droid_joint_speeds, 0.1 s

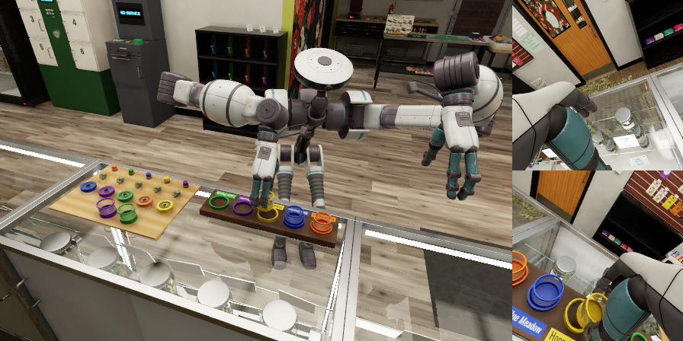R joints -12 124 66 117 79 -82 79, 712 -255 101, -1 0 -100, 94 -33 -1, 46, tips 21 21 153, 30 88 155, 6 87 155. L joints 146 39 -73 87 76 -95 45, 832 172 265, 0 0 -100, -100 0 0, 119, tips 21 14 152, 30 -130 154, 6 -130 154. Torso joints 282. Base. Camera 1462 -301 678, -84 2 -54, 1 100 2

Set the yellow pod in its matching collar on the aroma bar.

[-0.17, 0.03, 0.10, -0.01, -0.09, -0.01, 0.06, 0.74, 0.000, 0.000, 0.000, 0.000, 0.000, 0.000, 0.000, 0.000, 0.000, 0.01, -0.01, 0.00, 0.00, 0.00, -0.01, 0.00, 0.00, 0.000, 0.000, 0.000, 0.000, 0.000, 0.000, 0.000, 0.000, 0.000, -0.003, 0.000, 0.000, 0.00]
